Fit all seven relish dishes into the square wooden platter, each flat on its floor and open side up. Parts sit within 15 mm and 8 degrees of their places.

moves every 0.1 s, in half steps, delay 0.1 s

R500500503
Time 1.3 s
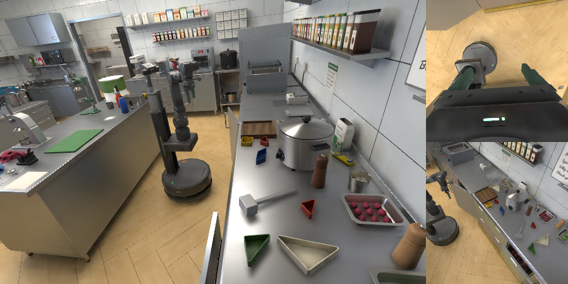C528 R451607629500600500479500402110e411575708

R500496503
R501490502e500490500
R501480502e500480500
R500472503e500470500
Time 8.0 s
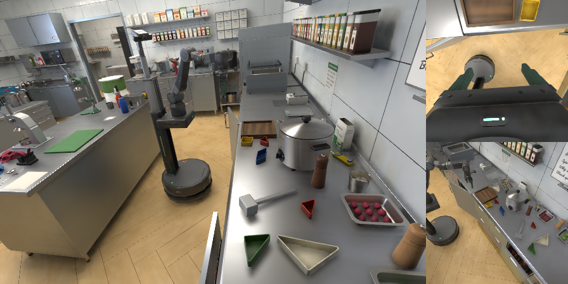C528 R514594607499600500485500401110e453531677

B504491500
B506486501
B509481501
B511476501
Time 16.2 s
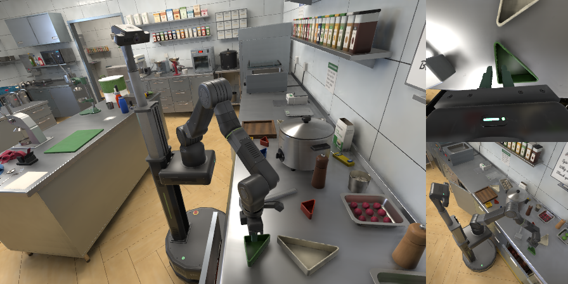C528 R521667377500600500501500400020e499547443

hold
R497498502500502500480
hold
R499498503
hold
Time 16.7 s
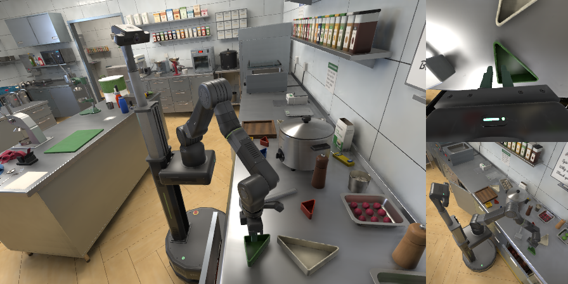C528 R521667377500600500500500400008e499547443

hold
hold
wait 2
R498484501500498500500
R497466502500496500500
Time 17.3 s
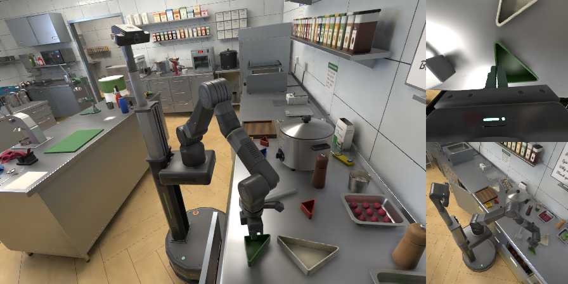C528 R521666377500600500500500400003e499547443

R492440505498490501500
R482416513498482501500
R460408530500476500500
R437414546500470500500
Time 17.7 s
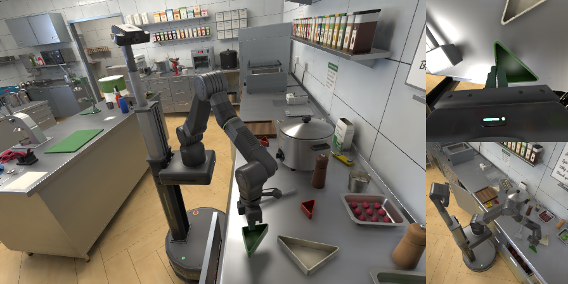C528 R518652379500600500511500401003e495540449

R425440568500466500500
R427466591500462500500
R442486607500460500500
R463496618500460500500
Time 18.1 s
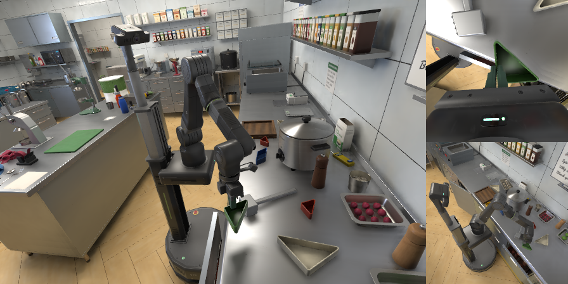C528 R503641396500600500537500407003e483526463

R486498624501458502500
R505498624501456502500
R521498624500454500500
R531498622502454499500
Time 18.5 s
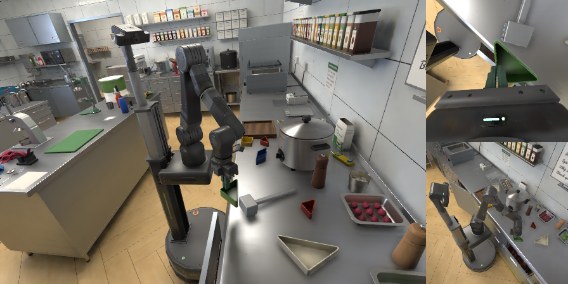C528 R501641423500600500566500424003e477517481

R542498620502452499500
R549500616500450500500
R555498614500450500500
R558498612502450499500
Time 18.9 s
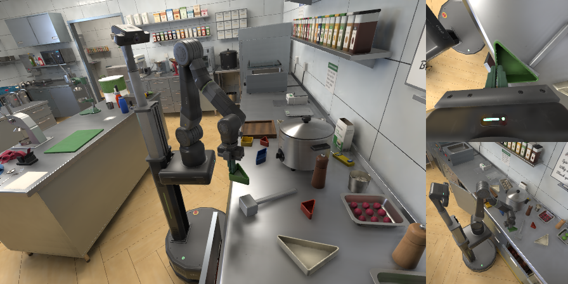C528 R510641449499600499589500454003e474513497

R563498612502450499500
R566498610502448499500
R568500608502448499500
R570500607502450499500
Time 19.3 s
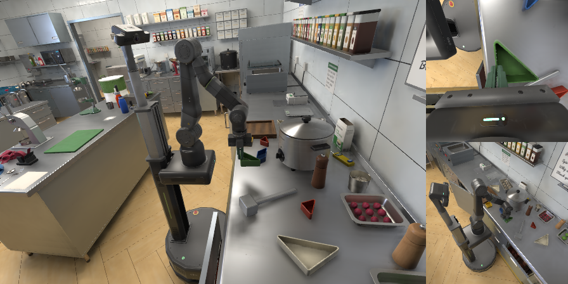C528 R524641473499600499600501492003e473512506

R571498606502450499500
R571498606502450499500
R571498606502450499500
R571498606502450499500
